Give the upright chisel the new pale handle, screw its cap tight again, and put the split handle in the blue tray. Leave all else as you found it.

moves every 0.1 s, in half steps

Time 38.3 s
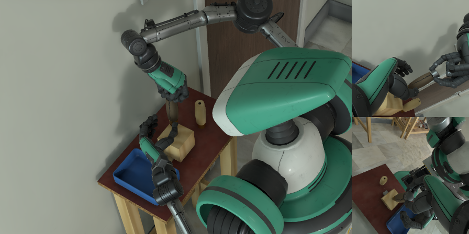C551 R467810516484599504596517476021t514529624i524565625m506564625r490543556l478542551e526764545 L461827504543500590590500457048t515485624i521422626m504421625r488421622l473419609e501863383

Rt500499500i500501500m500501500
R500496500500508500500t500499500i500501500m500501500
R502498499500546500500t500499500i500502500m500502500
R501500497501588502500t500498500i500503500m500502500e526496519
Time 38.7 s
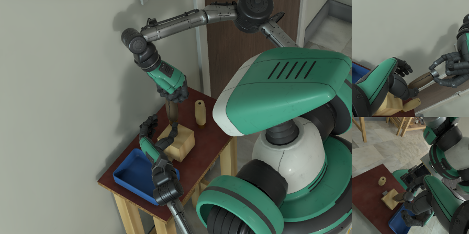C551 R467810516484599506591517462025t513526624i524567625m506566625r490543556l478542551e527765546 L461827504543500590590500457048t515485624i521422626m504421625r488421622l473419609e501863383

R499500498501606502500t501496500i500505500m500505500r500499502l500499501
R499498498500610500500t502496500i499503500r500497503l501498505e545494529
R499498498500612500500r500499505l500499504
R497498499500612500500t501499500r500499503l501498504e563484527
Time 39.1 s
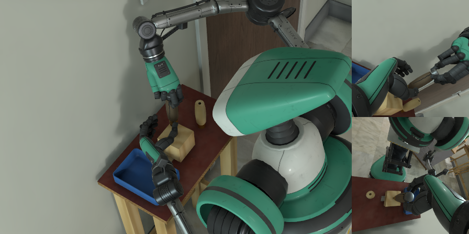C551 R467810516494598517535518408034t515522624i524571625m507571625r490541559l478540554e536763551 L461828505543500590590500457048t515485624i521422626m504421625r488421622l473419609e501863383

R497498499499612503500r500501505l501499505
R497498499501610502500r500499505l501499504e570472516
R498498501501610502500r500499505
R498498501499612503500r500500502l500500501e564462498
